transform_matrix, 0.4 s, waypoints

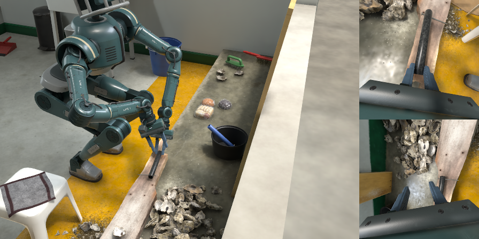R 435 -233 418, 41 -9 -91, -85 -39 -35, 50. L 367 -69 243, 7 -56 -83, -99 -13 0, 24. Camera 943 -1464 1453, -27 79 -55, 94 33 2
right matrix: 0.321 -0.852 0.413 0.435 -0.916 -0.390 -0.093 -0.233 0.241 -0.349 -0.906 0.418; gripper: 0.050
left matrix: 0.106 -0.992 0.072 0.367 -0.820 -0.128 -0.558 -0.069 0.563 0.000 -0.826 0.243; gripper: 0.024

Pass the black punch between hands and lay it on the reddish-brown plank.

right matrix: 0.315 -0.857 0.409 0.435 -0.919 -0.382 -0.093 -0.233 0.236 -0.347 -0.908 0.417
left matrix: 0.106 -0.992 0.073 0.366 -0.819 -0.129 -0.559 -0.071 0.564 0.000 -0.826 0.231; gripper: 0.000
